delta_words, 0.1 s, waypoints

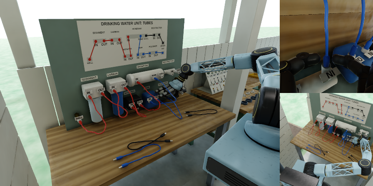R 213 558 1168, -52 85 -4, -75 -48 -46, 25, tips 0 -26 157, 30 122 159, 0 23 159, -30 125 156. Base. Camera 636, -1 39 92, 100 3 0

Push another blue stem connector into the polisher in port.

R right 0 tipaway 0 open 3t500500500i500504496m500503500r500499501 B500500500
